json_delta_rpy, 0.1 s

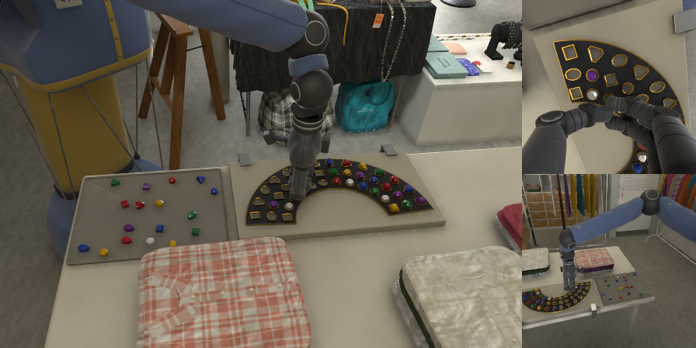R 894 58 33, 0 0 -100, -58 81 0, 0, tips 0 -6 156, 15 4 158, -15 4 159. Base. Camera 1338 -530 725, -52 54 -66, 70 71 3

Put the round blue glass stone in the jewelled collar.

{"arm": {"position": {"x": -1.3, "y": -0.1, "z": 1.4}}}
